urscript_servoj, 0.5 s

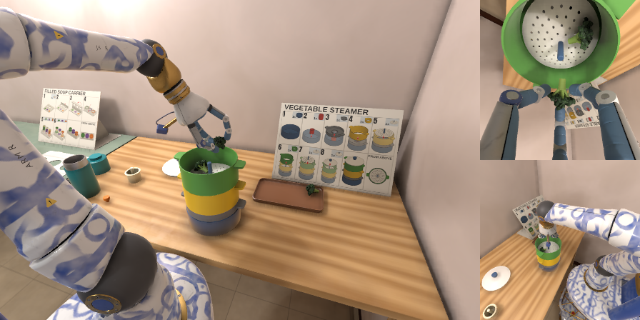R joints -110 29 -114 116 1 59 -4, 425 -12 267, 26 -44 -86, 96 9 25, 36, tips 0 -25 146, 22 13 146, -24 14 146. Torso joints 436. Base. Camera -88 -261 540, 81 29 -51, 32 -95 -3
servoj([-1.9259, 0.4990, -1.9855, 2.0222, 0.0123, 1.0215, -0.0746])
rq_move(191)
set_thumb([0.000, -0.025, 0.146])
set_index([0.022, 0.013, 0.146])
set_middle([-0.024, 0.014, 0.146])
set_torso([0.436])
set_base([0.000, 0.000, 0.0000])

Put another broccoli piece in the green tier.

servoj([-1.9092, 0.5085, -1.9489, 2.0719, 0.0207, 0.9607, -0.0543])
rq_move(217)
set_thumb([0.000, -0.016, 0.143])
set_index([0.011, 0.007, 0.142])
set_middle([-0.014, 0.008, 0.143])
set_base([0.000, 0.000, 0.0002])
